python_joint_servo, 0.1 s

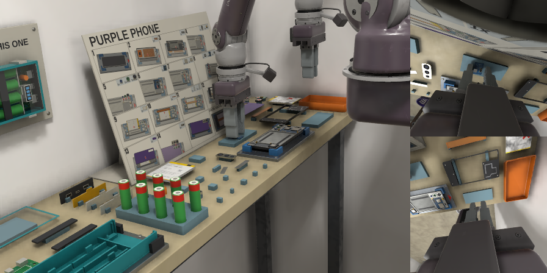R joints 12 16 26 114 0 24 -12, 370 -257 126, -1 0 -100, 0 -100 0, 12. L joints -29 51 20 75 0 34 35, 467 -37 28, 0 0 -100, 11 -99 0, 28. Torso joints 777. Base. Camera -137 954 394, 54 -78 -31, -83 -55 -7
right.servo_j([0.215, 0.285, 0.462, 1.987, 0.002, 0.412, -0.213])
right.gripper.move(0.012)
left.servo_j([-0.506, 0.890, 0.349, 1.316, 0.005, 0.585, 0.615])
left.gripper.move(0.028)
torso.move(0.777)
base.move(0.000, 0.000, 0.000)

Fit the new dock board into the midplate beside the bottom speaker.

left.servo_j([-0.506, 0.900, 0.354, 1.313, 0.005, 0.571, 0.614])
